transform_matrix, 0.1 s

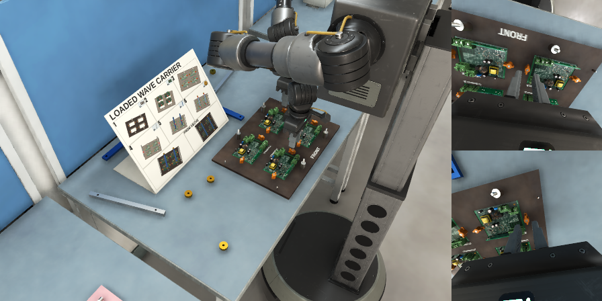R 311 -136 68, 1 0 -100, -9 -100 0, 23. L 205 50 68, 0 0 -100, 10 100 0, 23. Base. Camera -65 1007 1049, 34 -60 -73, -88 -48 -1
right matrix: 0.995 -0.095 0.005 0.311 -0.095 -0.995 0.000 -0.136 0.005 -0.001 -1.000 0.068; gripper: 0.023
left matrix: -0.995 0.098 0.003 0.205 0.098 0.995 0.004 0.050 -0.003 0.004 -1.000 0.068; gripper: 0.023
base: 0.000 0.000 0.000

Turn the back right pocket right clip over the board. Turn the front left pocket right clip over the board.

right matrix: 0.995 -0.095 -0.006 0.311 -0.095 -0.995 0.003 -0.135 -0.006 -0.002 -1.000 0.042
left matrix: -0.995 0.097 0.002 0.206 0.097 0.995 0.004 0.051 -0.002 0.004 -1.000 0.042
